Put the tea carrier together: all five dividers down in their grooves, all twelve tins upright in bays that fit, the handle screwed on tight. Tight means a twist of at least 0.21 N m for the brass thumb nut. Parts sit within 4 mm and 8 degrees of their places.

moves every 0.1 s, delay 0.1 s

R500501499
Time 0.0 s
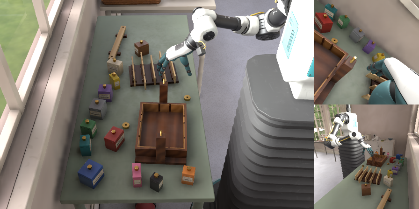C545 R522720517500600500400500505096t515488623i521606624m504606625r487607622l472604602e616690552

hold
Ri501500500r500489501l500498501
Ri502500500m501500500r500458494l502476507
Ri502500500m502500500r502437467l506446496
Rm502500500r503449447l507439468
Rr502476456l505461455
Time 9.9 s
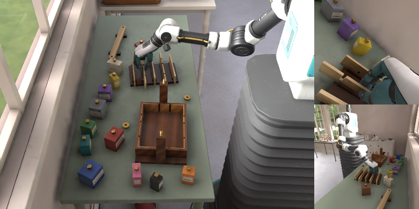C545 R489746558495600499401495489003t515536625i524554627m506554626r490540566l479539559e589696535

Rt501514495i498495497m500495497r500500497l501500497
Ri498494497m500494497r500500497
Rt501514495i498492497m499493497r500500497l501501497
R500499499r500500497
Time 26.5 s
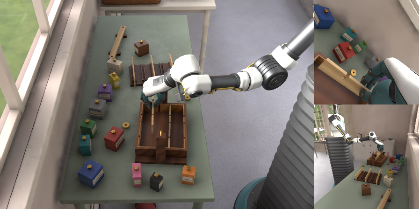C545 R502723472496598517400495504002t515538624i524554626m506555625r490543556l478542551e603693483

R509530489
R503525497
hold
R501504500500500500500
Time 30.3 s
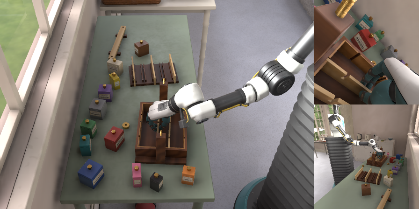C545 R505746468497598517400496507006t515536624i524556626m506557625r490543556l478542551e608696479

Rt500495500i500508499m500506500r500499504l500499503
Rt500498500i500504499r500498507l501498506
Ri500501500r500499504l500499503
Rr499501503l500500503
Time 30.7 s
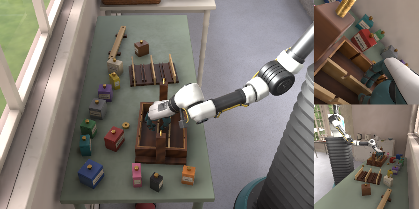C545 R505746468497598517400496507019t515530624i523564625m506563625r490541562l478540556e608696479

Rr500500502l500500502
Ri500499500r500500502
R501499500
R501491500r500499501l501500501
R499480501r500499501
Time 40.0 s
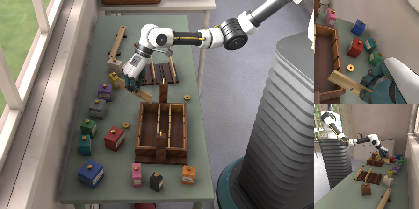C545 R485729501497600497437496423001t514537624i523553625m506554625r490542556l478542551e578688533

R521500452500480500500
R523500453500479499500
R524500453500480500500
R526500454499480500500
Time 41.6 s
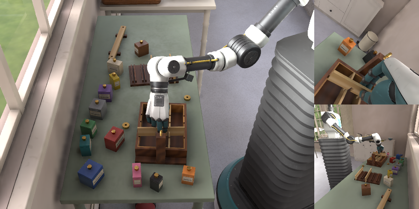C545 R510733454500600496495496400001t514537624i523553625m506554625r490542556l478542551e583686505

R503502498499506500500
hold
hold
hold
R501500500
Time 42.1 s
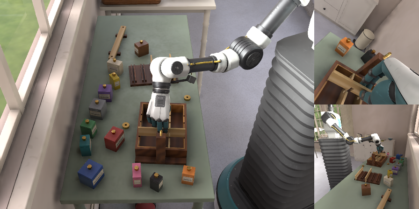C545 R510734454500600495488495401001t514537624i523553625m506554625r490542556l478542551e585688505

hold
R501500500500500498500
R501501500500500496500
R500502500500500496500
R500504499500500497500
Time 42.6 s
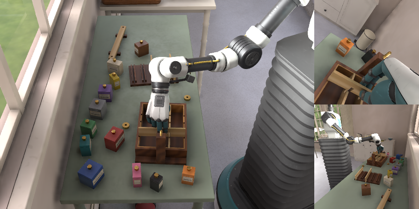C545 R510734454503600495488495401001t514537624i523553625m506554625r490542556l478542551e584687505

R500506499500500498500
R499505499500500498500
R499503500
R499502500500500500500
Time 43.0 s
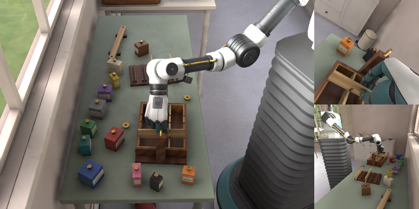C545 R510736454507600495488496401001t514537624i523553625m506554625r490542556l478542551e582686505

R501503499500500503500
R502504499500500504500
R503505499500500505500
R503504500500500505500t503514496r500501500
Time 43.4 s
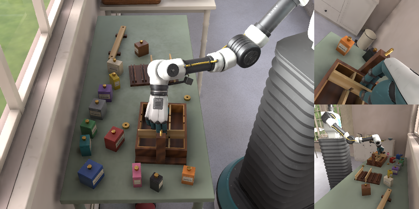C545 R510737454504600495488495401001t514537624i523553625m506554625r490542556l478542551e583686505

R503503500
hold
hold
R501502499t503516494i498490496
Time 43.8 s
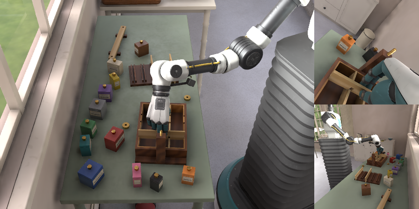C545 R510738454500600495488495401002t514537625i523553625m506554625r490543556l478542551e585688505

R501504499501500500500t503518494i498489496m499493497
R501508499t503518493
R501512499i497489495
R501515500
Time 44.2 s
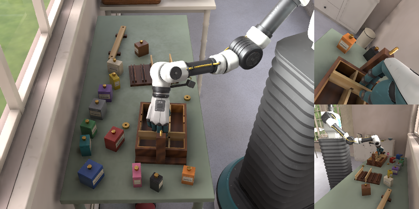C545 R510739454500600495488495401001t515538624i524553626m506554625r490543556l478542551e585688505

R501515500i497489495
R501514500
R501513500
R501508500
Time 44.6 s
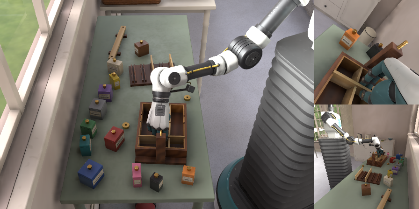C545 R510745454500600495488496401001t514538624i524552625m506554625r490543556l478542551e584687505

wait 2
R501502499t503513496i498491497m500494497
Rt501504499i499497499m500498499
Rt500499500i500501500m500501500
Rt500497500i500503500m500503500
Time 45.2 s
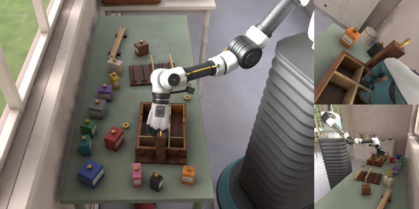C545 R510746454500600495488495401002t514537625i524553626m506554625r490543556l478542551e584687505

Rt500495500i500505500m500505500
Rt500492500i500512500m500509500r500499502l500499501
Rt500496500i500509500m500507500r500498506l500498505
Ri500505500m500504500r500499504l500499504
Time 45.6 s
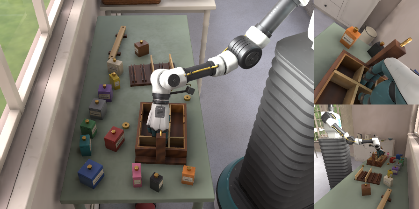C545 R510747454500600496488496401017t514530625i524561626m506562625r490542557l478541552e584687505

Rt501501500r500499503l500499503
Rr500498503l500500502
Rr500498504
Rl501500502
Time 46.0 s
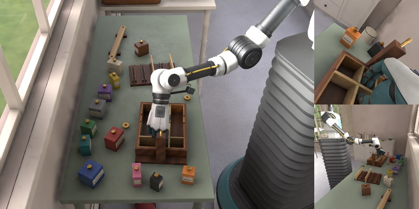C545 R510747454500600495488496401019t515530625i524564626m506564625r490540562l478540556e584687505

hold
Rr500501501l500500502
R501498500r500501501l500500502
R501490500
R503481502
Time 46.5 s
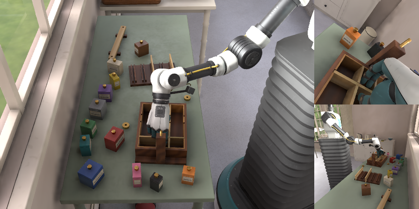C545 R510746454500600495488495401019t515530625i524564626m506564625r490540566l478540559e584687505

R512476509500503500500
R522476518500507500500
R532483528500511500500
R537490537500516500500
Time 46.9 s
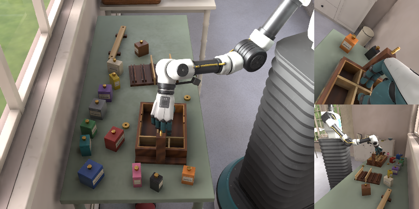C545 R515737458499600495483495402019t515530625i524564626m506564625r490540566l478540559e590693507

R540498543500519500500
R538501545500521499500
R533502546501521499500
R528502547501521499500
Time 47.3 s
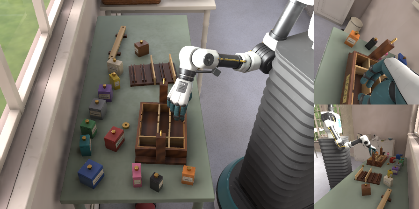C545 R529735475498600495458495409019t515530625i524564626m506564625r490540566l478540559e610705519

R523502548501521500500
R519502548500521500500
R514501549500522500500
R510501549501521500500
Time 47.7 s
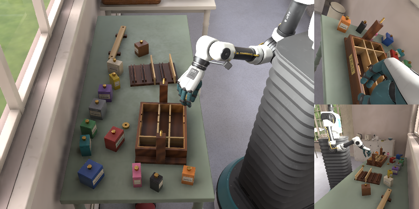C545 R538735494497600496434495425019t515530625i524564626m506564625r490540566l478540559e625708536

R505501550501521500500
R500502549501521500500
R495502550500521499500
R490501550500521500500
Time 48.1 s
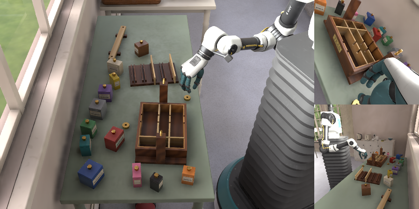C545 R539735514496600498416495447019t515530625i524564626m506564625r490540566l478540559e633705557

R485501552500521500500
R481501552501521500500
R477501551501520500500
R474501551501518500500
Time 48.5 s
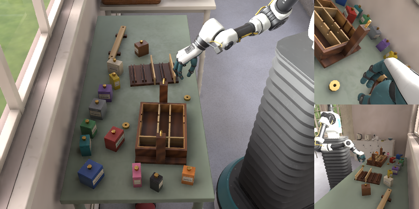C545 R533735535496600499404496472019t515530625i524564626m506564625r490540566l478540559e630694579

R475505544500514500500
R480512532500508500500
R488514517
hold
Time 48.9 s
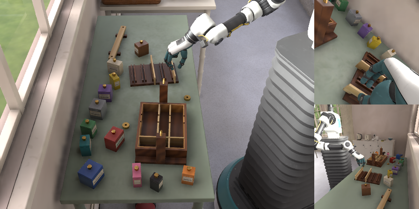C545 R525737550496600499401496488019t515530625i524564626m506564625r490540566l478540559e623683590

R499503500
hold
hold
hold
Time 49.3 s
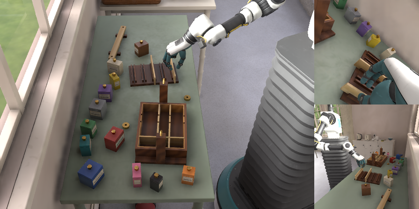C545 R524739552496600499401496488019t515530625i524564626m506564625r490540566l478540559e622684589

hold
R499502498
hold
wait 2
R499510498
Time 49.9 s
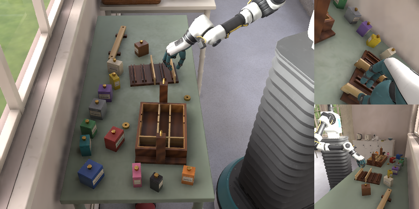C545 R523739551496600499401496488019t515530625i524564626m506564625r490540566l478540559e622684589

R499518498t500506500i500494500m501495500
R499521498
R500516499t500506500i500494500m500495500
R500510499t500505500i500493500m500495500
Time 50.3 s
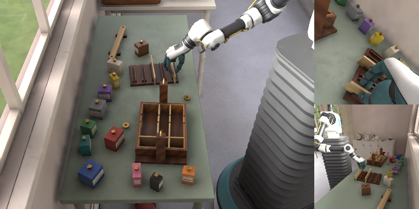C545 R523745551496600499401496488009t515535625i524559626m507559625r490540566l478540559e623689585

R500505499t500505500i500494500m500495500
Rm500495500
Rt500501499i499499499m500497500
Rt501510497i498494498m499497499
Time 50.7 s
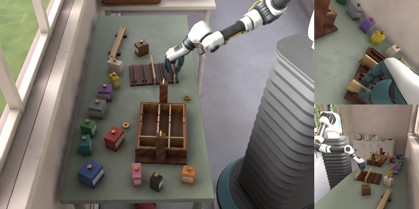C545 R523746551496600499401496488003t515537626i525555627m507555626r490540566l478540559e624690583

Rt501518494i498491497m499495497r500500497l500500498
Rt502523491i497488496m499492495l501500497
R500496499t502521492r500500497
R500487499i497488495r500500497l501501498
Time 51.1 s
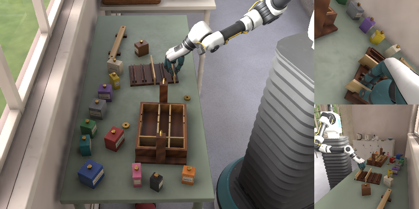C545 R523746551496600499401496488001t515539625i524554626m506555625r490540563l479540557e624690583

R499472499501498500500r500500497l501500498
R497457497501495500500r500500497l500500498
R493449493501490500500
R488446489501485500500r500501497l500500498
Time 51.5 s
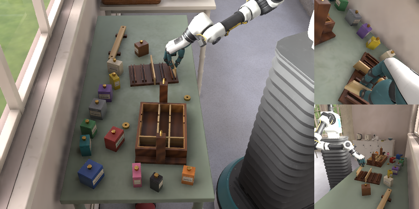C545 R522734551496600500401496484001t514539625i524553626m506555625r490540560l479540555e621682591

R483450483501482500500
R477453477502480500500i497490496l500501498
R472459473502481501500r499501498l500501498
R471465470502482501500
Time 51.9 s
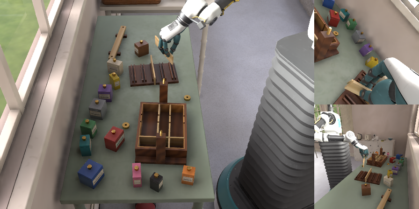C545 R516714545495600501408496460001t514539625i524554626m506555625r491541557l479540553e607662601

R472472467501482501500
R474477461501481501500i498489496r500502499l500501499
R476480455501480501500
R481485449502480502500
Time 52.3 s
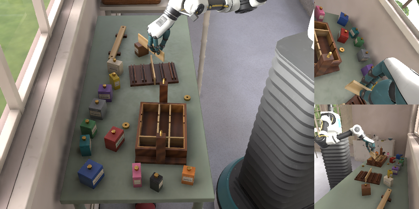C545 R505703532494600501421496439001t514539625i524554626m506555625r490542556l478542551e597678584

R489490447502480502500
R499496446502479502500
R508500447501479502500
R517506449501479502500
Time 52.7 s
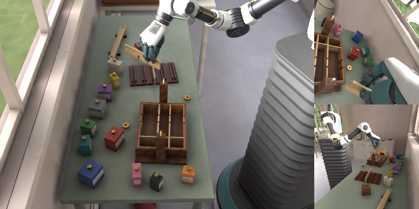C545 R501700511492600501441496419001t514539625i524554626m506555625r490543556l478542551e585689557

R525511451501480502500
R531519454501481502500
R533527459500481502500
R532535466500481502500
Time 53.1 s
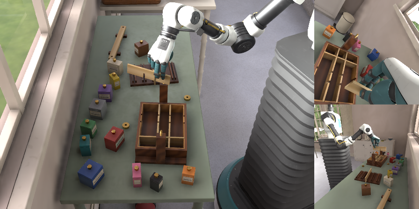C545 R510705493489599500465496407001t514539625i524554626m506555625r490543556l478542551e587695539

R529542473500481501500
R524549480500482501500
R517552486500484501500
R509545493500490501500
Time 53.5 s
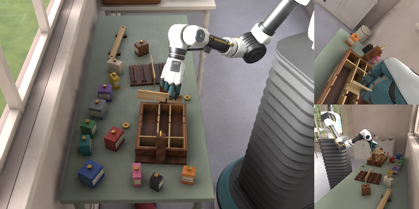C545 R520722483488599497489496401001t514539625i524554626m506555625r490543556l478542551e597700530

R505535497500495501500
R502519499t504520492m499490495
hold
hold
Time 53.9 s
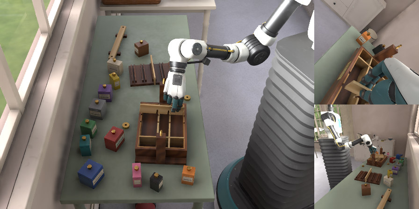C545 R522734481487599496496496400001t514539625i524554626m506555625r490543556l478542551e601702529

hold
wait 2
R502500500
hold
hold
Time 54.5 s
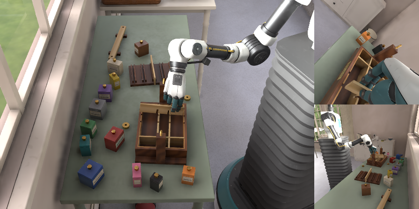C545 R522733481487599496496495400001t515539625i524554626m505555625r490543556l478542551e601702529

hold
R501500500499502496500
R500500500498503493500
R499500500498504491500
R500501499498504491500
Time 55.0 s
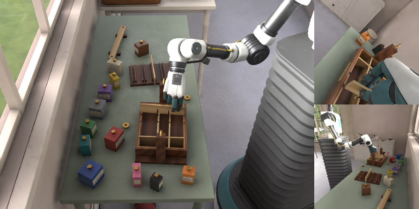C545 R522733482491600495494495400001t515539625i524554626m505555625r490543556l478542551e600702530

R501501500498503494500
hold
R501500500
R501500499500500500500
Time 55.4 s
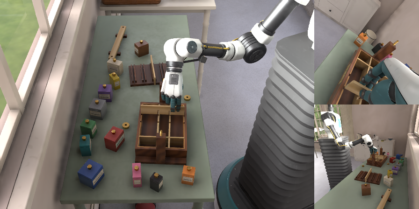C545 R522733482500600493489493401001t515539625i524554626m505555625r490543556l478542551e597701531

hold
R501500499500500499500
R501500499500500497500
R500500499500500496500
R499502499500500496500
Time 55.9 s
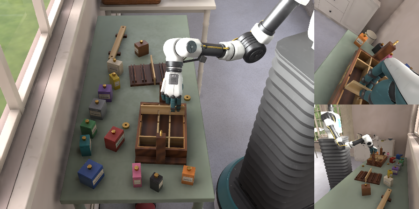C545 R523733482501600493489493401001t515539625i524554626m505555625r490543556l478542551e597700531

R499504500
R500505500500500498500
R500504500
R499503499
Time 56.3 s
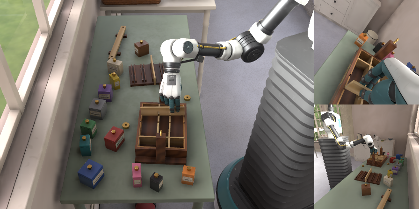C545 R522734482506600493489493401001t515539625i524554626m505555625r490543556l478542551e595699530

R500503499500500501500t503520492i497488495
R501504499500500503500
R503506500500500505500
R503506500500500505500
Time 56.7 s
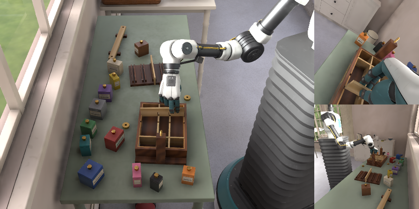C545 R522736482505600493489493401001t515539625i524553626m505555625r490543556l478542551e595699530

R503505500501500504500
R502503499
hold
hold
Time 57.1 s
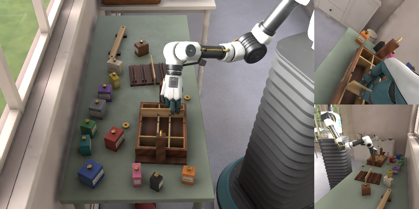C545 R522737482500600493489493401001t515538625i524553626m505555625r490543556l478542551e598701530

R501502500
R501504499
R501508499500500501500
R501512499
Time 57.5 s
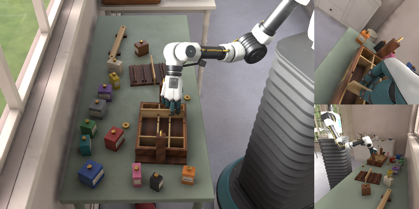C545 R522738482500600493489493401001t514538625i524553626m505555625r490543556l478542551e598701530

R501515500
R500515500
R500515500
R500519500
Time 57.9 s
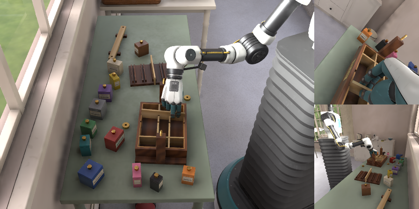C545 R523742481499600493489493401000t515538625i524553626m505554625r490543556l478542551e599701530

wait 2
R501508500
hold
Rt501520492
R501506500
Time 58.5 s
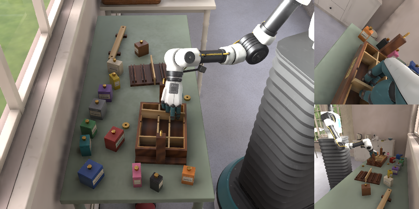C545 R522744481498600493489493401000t515538625i524553626m505554625r490543556l478542551e599701530

R501503500
R501501500t501510497i498494498m500496498
Rt501500500i500499500m500499500
Rt500498500i500502500m500502500
Rt500496500i500504500m500504500
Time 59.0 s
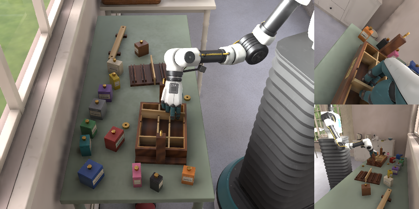C545 R522744481499600493489493401002t515537625i524554626m505555625r490543556l478542551e599701530

R501501500t500494500i501509499m500507500r500499502l500499501
Rt500495500i499509499m501507500r500496503l501497503
Rt500498499i499505499m501502500r500499505l500499504
Ri499500500r500499504l500499503
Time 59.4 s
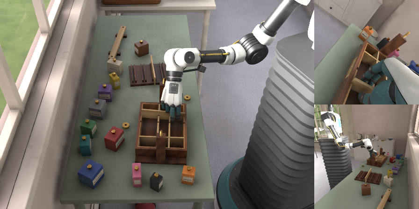C545 R522744482499600493489493401015t515532625i525561625m505562625r490542557l478541552e599701530

Rt500501500r500500507l501500506
Rr500499505
Rr500500504
Rl500500501
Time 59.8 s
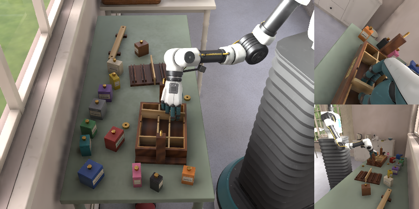C545 R522744482499600493489493401015t515532624i524562625m506561625r490540563l479539557e599701530

hold
R501500500
R501493500
R500486500
R493486500
